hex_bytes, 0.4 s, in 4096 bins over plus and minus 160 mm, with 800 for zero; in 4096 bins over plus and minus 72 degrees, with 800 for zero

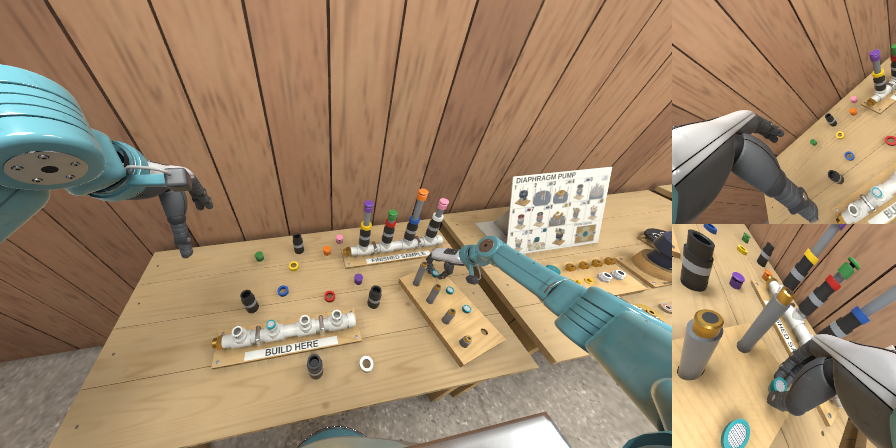R 347 658 459, 0 100 -1, -64 1 77, 17, tips 15 29 124, 21 61 126, 4 60 125. L -239 261 281, 0 100 0, 17 0 -98, 96, tips 15 12 123, 21 -106 124, 4 -106 125. Base. Camera 701, 0 68 73, 100 0 0

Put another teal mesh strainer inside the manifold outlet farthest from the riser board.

84381851C7F17FD7D9FA3800800800800800800800800800800800800800800800000800800800800800800800800800800800800
